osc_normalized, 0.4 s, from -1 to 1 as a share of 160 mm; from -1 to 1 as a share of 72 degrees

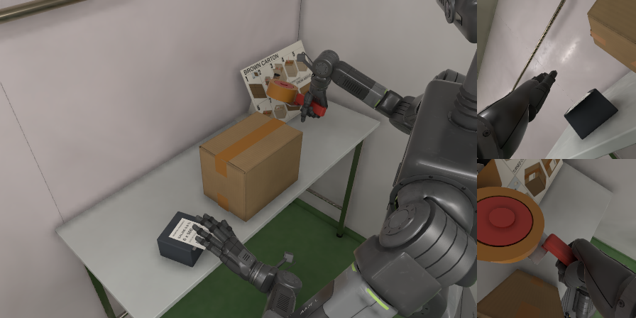R 432 -474 933, 37 52 -77, -21 -76 -62, 0, tips -1 48 117, 20 36 81, 6 37 72, -9 32 68, -19 31 77. L 456 113 854, 89 4 -46, -46 14 -88, 29, tips 56 -104 75, 27 -143 97, 4 -153 102, -17 -141 102, -40 -123 85. Base. Camera 79 648 1705, 36 -68 -64, -89 -46 -2

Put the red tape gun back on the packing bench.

[-0.093, -0.295, -0.327, 0.051, 0.088, -0.364, 1.00, 0.000, 0.000, 0.000, 0.000, 0.000, 0.000, 0.000, 0.000, 0.000, 0.000, 0.000, 0.000, 0.000, 0.000, 0.000, -0.061, -0.144, -0.021, -0.046, -0.103, 0.138, 0.39, 0.000, 0.000, 0.000, 0.000, 0.000, 0.000, 0.000, 0.000, 0.000, 0.000, 0.000, 0.000, 0.000, 0.000, 0.000, 0.000, 0.000, 0.000]
